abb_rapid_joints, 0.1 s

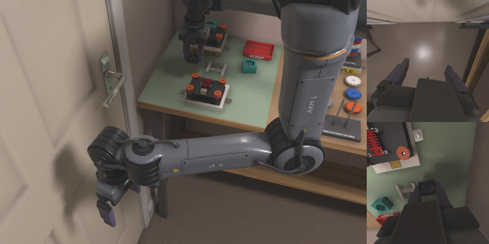R joints 8 3 4 80 -55 -87 -51, 451 -226 67, 1 0 -100, 98 20 1, 39. L joints -10 -6 31 101 -27 -90 -4, 330 380 70, 0 0 -100, 0 -100 0, 94. Torso joints 786. Base. Camera -23 729 852, 33 -61 -72, -88 -47 0
T_ROB_R: MoveAbsJ [8.1,2.9,3.7,80.2,-54.7,-87.0,-51.0], vmax, fine, tool0;
T_ROB_R: g_MoveTo 38.9;
T_ROB_L: MoveAbsJ [-9.6,-5.8,30.6,101.3,-26.9,-90.1,-4.3], vmax, fine, tool0;
T_ROB_L: g_MoveTo 94.0;
Set_torso [785.7];
Set_base [0.0,0.0,0.0];

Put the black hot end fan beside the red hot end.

T_ROB_R: MoveAbsJ [2.1,-2.3,4.0,89.4,-56.6,-92.9,-48.5], vmax, fine, tool0;
T_ROB_R: g_MoveTo 27.6;
